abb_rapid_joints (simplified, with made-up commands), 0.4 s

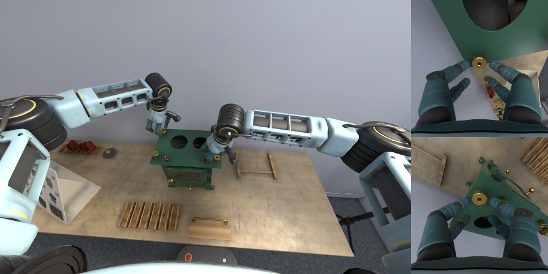R joints 81 27 -90 107 -111 78 139, 456 -10 307, 22 14 -96, -53 85 0, 33, tips 18 -25 131, 19 25 131, -19 25 131, -19 -25 131. L joints 90 35 -100 79 -101 87 -152, 568 237 307, 8 24 -97, -96 29 0, 33, tips 19 24 131, 19 -25 131, -19 -25 131, -19 25 131. Torso joints 847. Base. Camera 133 6 782, 64 4 -77, 6 -100 0
T_ROB_R: MoveAbsJ [80.9,27.3,-90.1,107.5,-110.7,78.2,139.4], v10, fine, tool0;
T_ROB_R: g_MoveTo 33.4;
T_ROB_R: Set_thumb [18.5,-24.7,131.0];
T_ROB_R: Set_index [18.6,24.9,131.0];
T_ROB_R: Set_middle [-18.6,24.8,131.0];
T_ROB_R: Set_ring [-18.6,-25.0,130.8];
T_ROB_L: MoveAbsJ [90.2,34.8,-99.8,78.7,-101.3,87.1,-151.9], v10, fine, tool0;
T_ROB_L: g_MoveTo 32.8;
T_ROB_L: Set_thumb [18.9,24.4,130.8];
T_ROB_L: Set_index [18.6,-24.6,131.3];
T_ROB_L: Set_middle [-18.6,-25.1,130.9];
T_ROB_L: Set_ring [-18.6,24.8,130.7];
Set_torso [846.9];
Set_base [0.0,0.0,0.0];

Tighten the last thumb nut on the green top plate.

T_ROB_R: MoveAbsJ [85.2,41.2,-85.6,111.4,-96.0,82.1,102.4], v200, fine, tool0;
T_ROB_R: g_MoveTo 33.6;
T_ROB_R: Set_thumb [18.4,-24.6,131.1];
T_ROB_R: Set_index [18.6,25.5,130.8];
T_ROB_R: Set_middle [-18.6,25.3,131.2];
T_ROB_R: Set_ring [-18.6,-25.1,130.8];
T_ROB_L: MoveAbsJ [92.0,34.7,-96.3,76.1,-95.6,95.8,-124.9], v100, fine, tool0;
T_ROB_L: g_MoveTo 32.7;
T_ROB_L: Set_thumb [18.8,24.3,130.9];
T_ROB_L: Set_index [18.6,-24.4,131.6];
T_ROB_L: Set_middle [-18.6,-25.1,130.8];
T_ROB_L: Set_ring [-18.6,25.3,130.8];
Set_base [0.1,0.0,0.0];
